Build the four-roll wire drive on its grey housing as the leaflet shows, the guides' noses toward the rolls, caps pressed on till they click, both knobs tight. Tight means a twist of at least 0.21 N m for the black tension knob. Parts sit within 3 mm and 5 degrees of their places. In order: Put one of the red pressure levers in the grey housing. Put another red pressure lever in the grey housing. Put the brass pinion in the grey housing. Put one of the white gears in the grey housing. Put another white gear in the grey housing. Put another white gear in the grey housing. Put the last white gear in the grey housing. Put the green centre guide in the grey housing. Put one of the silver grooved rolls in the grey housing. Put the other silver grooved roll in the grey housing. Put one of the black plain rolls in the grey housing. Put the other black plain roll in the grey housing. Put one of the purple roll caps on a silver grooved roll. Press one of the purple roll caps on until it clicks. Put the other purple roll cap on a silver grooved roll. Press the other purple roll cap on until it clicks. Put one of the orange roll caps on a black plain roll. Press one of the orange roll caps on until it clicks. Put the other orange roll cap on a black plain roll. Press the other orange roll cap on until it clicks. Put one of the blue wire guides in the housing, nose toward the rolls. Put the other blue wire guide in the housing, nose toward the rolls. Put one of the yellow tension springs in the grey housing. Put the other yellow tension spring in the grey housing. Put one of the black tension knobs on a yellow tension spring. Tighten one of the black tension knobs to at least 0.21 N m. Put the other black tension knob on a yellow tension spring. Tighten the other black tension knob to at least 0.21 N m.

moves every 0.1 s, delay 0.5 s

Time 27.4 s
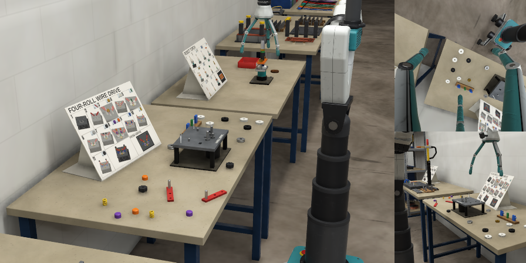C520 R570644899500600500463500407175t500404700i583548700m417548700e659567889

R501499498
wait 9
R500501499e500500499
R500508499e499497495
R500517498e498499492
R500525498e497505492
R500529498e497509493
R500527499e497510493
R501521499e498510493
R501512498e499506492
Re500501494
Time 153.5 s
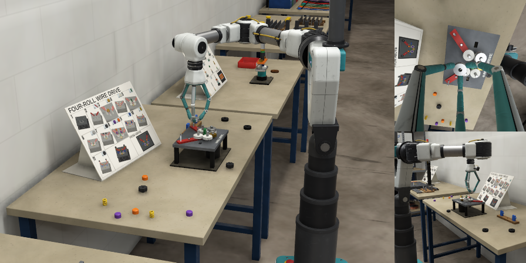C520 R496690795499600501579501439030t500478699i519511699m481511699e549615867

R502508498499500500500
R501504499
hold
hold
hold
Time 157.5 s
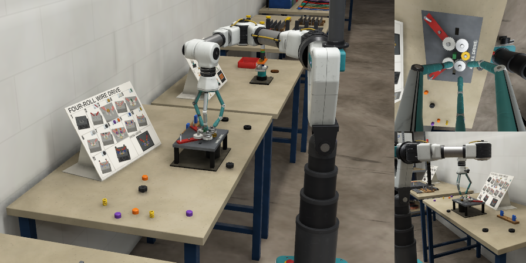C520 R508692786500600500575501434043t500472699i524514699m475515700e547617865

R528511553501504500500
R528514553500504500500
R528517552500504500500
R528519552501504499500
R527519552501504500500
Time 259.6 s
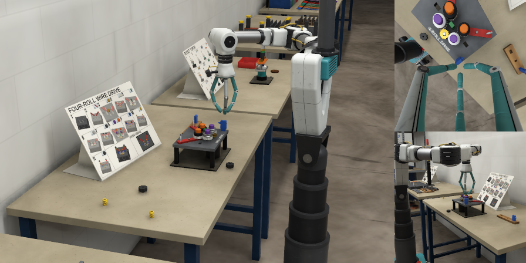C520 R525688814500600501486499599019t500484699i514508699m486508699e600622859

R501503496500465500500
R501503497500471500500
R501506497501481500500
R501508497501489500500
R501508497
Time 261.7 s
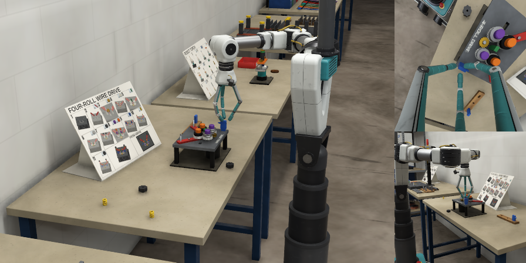C520 R525695811500600500405500530022t500482700i515509699m485509700e600624859

hold
R501499499t500504500i498499500m503499500
Rt500506500i496498500m505497500
Rt500506500i496498500
Rt500506500i496498500m505497500
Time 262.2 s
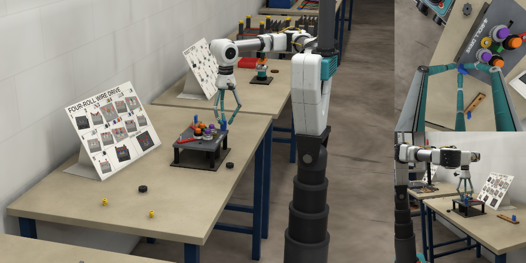C520 R525699811500600500405500530022t500482700i515509699m485509700e600625858

Rt500506500i496497500m505497500
Rt500501500i495497500m501499500
Rt500504498i495497498m505497498
Rt500508496i490495495m511494495
R500498498500501500500t500511495i487493494m515492493
R500494498500504500500
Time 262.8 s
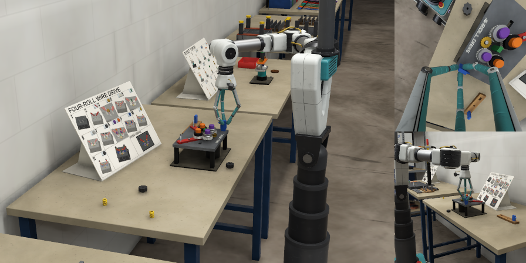C520 R525699811500600500405500530011t500490700i511507700m490506700e600625858

R500490499500509500500t500509497
R500489499500519500500
R500489499500530500500m514493494
R500489498500541500500
R499488498500548500500
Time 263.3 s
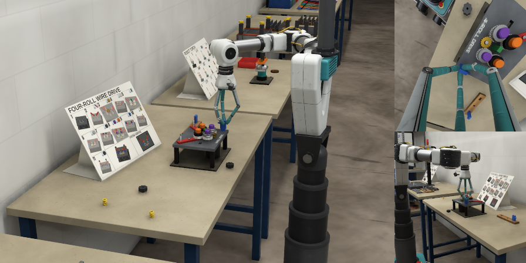C520 R525699811500600500405500530006t500493699i509506699m491505699e600625858

R499487498500552499500
R498487499500553499500e499495500
R498488499500554500500e500493500
R497488499501554500500
R497488499500554500500t500508497i486494494
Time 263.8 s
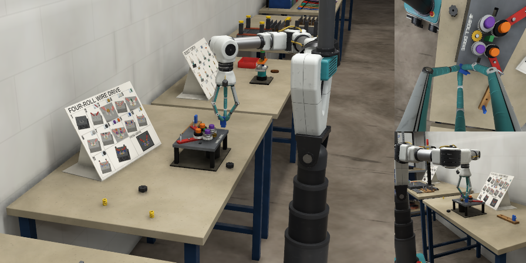C520 R525695812500600500421500561006t500493699i510505699m491505699e600624858

R496488499500554500500
R495489499500554500500
R495489498501554500500
R494489498501554500500
R494489498500554500500
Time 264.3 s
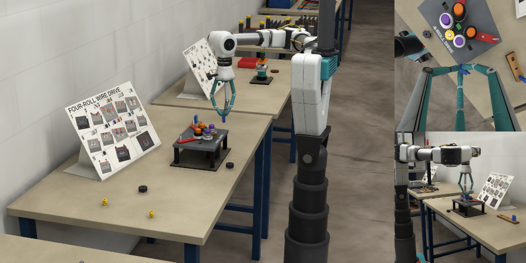C520 R524690811500600500491500600006t500493699i510505699m491505699e599622858

R494490499500554500500e496495499
R493490499500553500500
R491492499500553500500t500508498m515494494
R490494499500554500500
R490496499501554500500
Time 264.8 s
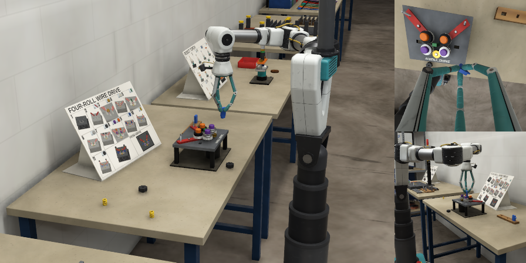C520 R522685812500600500569500573005t500493699i509506699m491505699e596622858

R490497499501554500500
R489498499500554500500e495498499
R489500499500554500500
R491503499500554500500
R493506499500554500500
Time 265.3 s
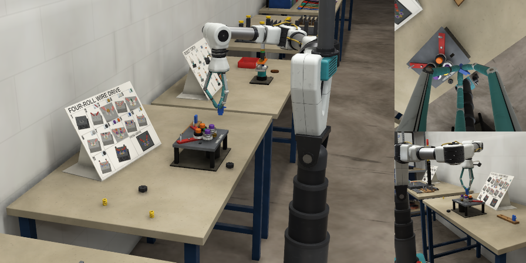C520 R518681812500600499600500497006t500493699i509506699m491505699e593620857

R494508498500553500500
R495508498500553500500
R497509499501551500500
R498510499501546500500
R499517499500533500500e502505500
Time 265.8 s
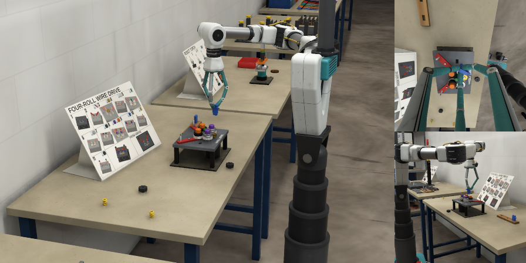C520 R513682812500600500564500423006t500493699i509506699m492505699e589620856

R498523499500520500500t500507497i485495494m515494494
R498525499500509500500
R499521499
R500515498
R501508498500500501500
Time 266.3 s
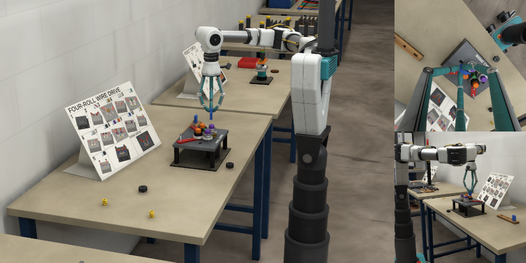C520 R511686812500600500489500401006t500493699i509506699m492505699e587623856

R501504498
hold
hold
hold
hold
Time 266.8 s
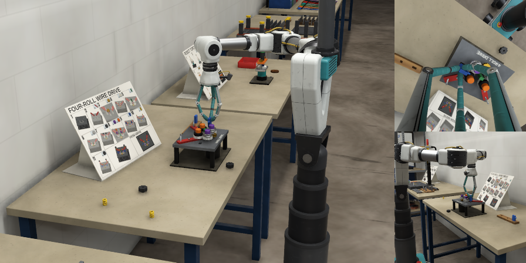C520 R510696812500600500472500404006t500493699i509506699m491505699e587626856

R500500500499500500500
R500502501497499501500
R501504501496498502500
R501505500
R501506499
R500506498
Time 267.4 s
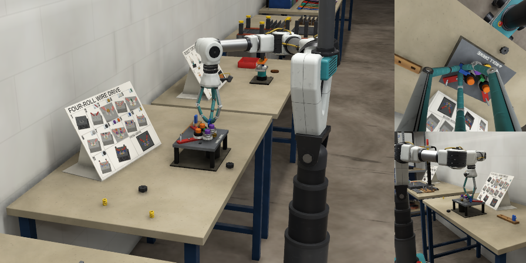C520 R510697812500600500472500404006t500493699i509506699m491505699e587626856

R500506499t500506499m516495494
R500505499
R501504499
hold
R500499499
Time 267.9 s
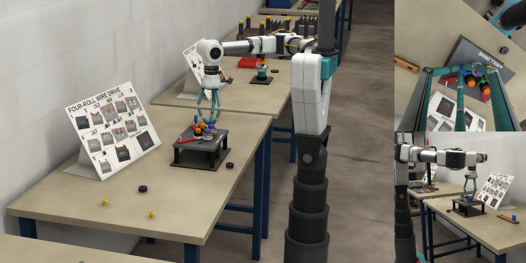C520 R510700812498600496473495404006t500493699i509506699m491505699e590628856

hold
hold
R501499498
hold
hold
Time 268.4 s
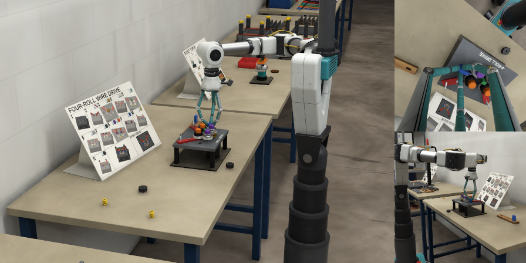C520 R510701812498600496473495404006t500493699i509506699m492506699e590628856

Rt500504498i490496496m511496496
R501500499t500501500i497499499m503499499
Rt500499500i501500500m499500500
R500499499t500499500i501501500m499501500
Rt500498500i501501500m499501500
R500498498t500497500i502501500m499501500
R500497498t500492500i505503500m495503500
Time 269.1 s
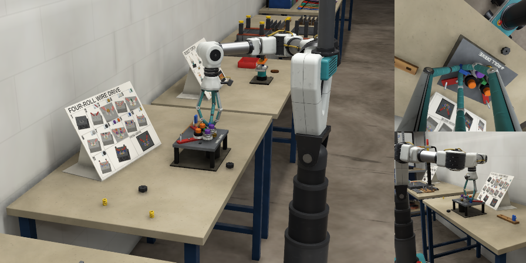C520 R510701812498600496473495404007t500493699i510507699m491506699e590628856

R501495498t500492500i506503500
R501490499i503501500m497501500
R500484500500499500500i500499500
R499476503500490500500
R498473509500479499500
R495479521500466499500
R493490532501457500500
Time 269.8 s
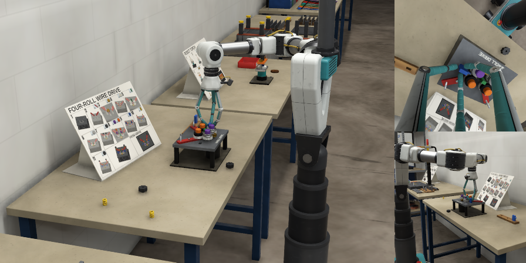C520 R510701812498600496473495404021t500484699i516510699m486509700e590628856

R492501538501452500500
R492506541501451500500
R492509541501450501500
R491510541501450501500
R491511541501450501500e500499500
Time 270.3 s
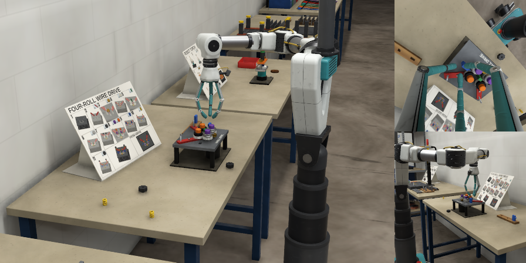C520 R509692816499600495496495400023t500482699i516509699m485509700e590625857

R491511540502450501500
R491510540501450502500
R492510540501450502500
R492511540501450502500
R492511540501450501500
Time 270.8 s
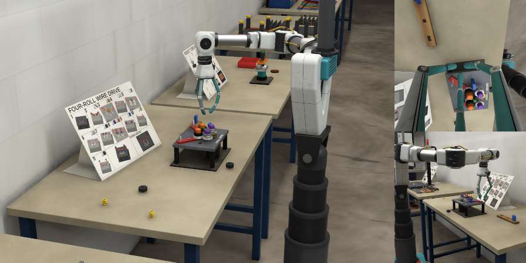C520 R505695835502600496566496425023t500482700i516509699m485509700e590626857

R492511540501449501500
R492510541501449502500
R492511541500450502500
R492510540500451502500
R492511537500452501500
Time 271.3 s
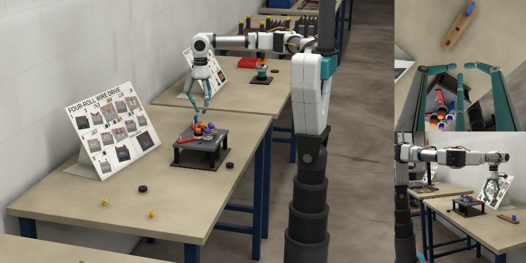C520 R501700854502600499600498493023t500482700i516509699m485509700e589626856

R493511535501455501500
R494511530501462501500
R495512526501470501500
R497512518501481501500
R498512511
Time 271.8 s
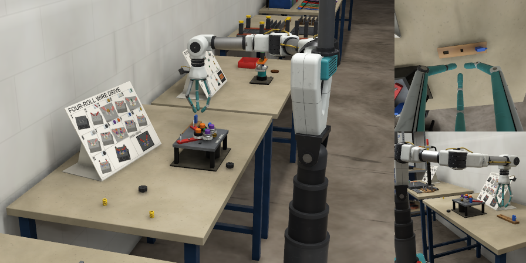C520 R497706873501600499576500565023t500482700i516509699m485509700e584627855

R500510504501497500500
R500506501
R500503499
hold
hold
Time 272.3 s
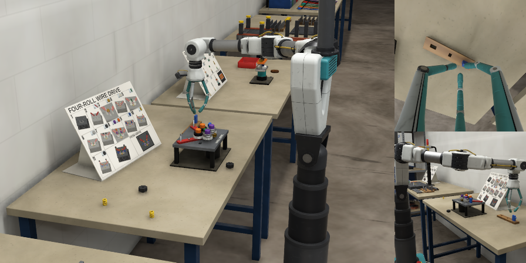C520 R494712887500600499531501595023t500482700i516509699m485509700e577630852

hold
hold
R501500499500499500500
R501502499
R501506499500499500500
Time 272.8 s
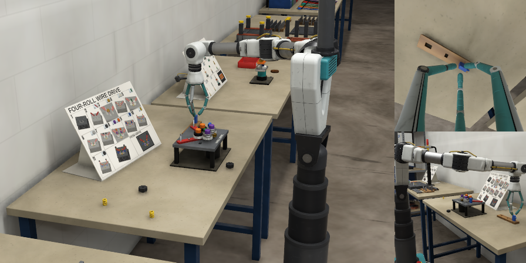C520 R494716889500600500528500596023t500482700i516509699m485509700e575631851

R501509498
R501509498
R501506498
hold
hold
R501498499
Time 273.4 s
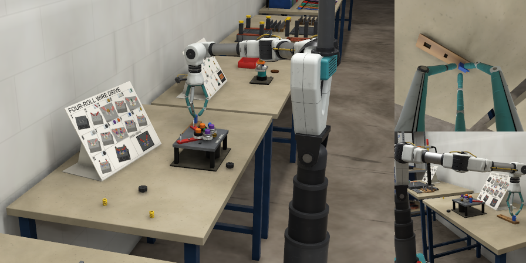C520 R494717889500600500527500596023t500482700i516509699m485509700e575632851

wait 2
Rt500503500i498499500m503498500
Rt500505500i496498500m505497500
Rt500505500
Rt500505500i496498500m505497500
Rt500505500i496498500m505497500
Rt500505500m505497500
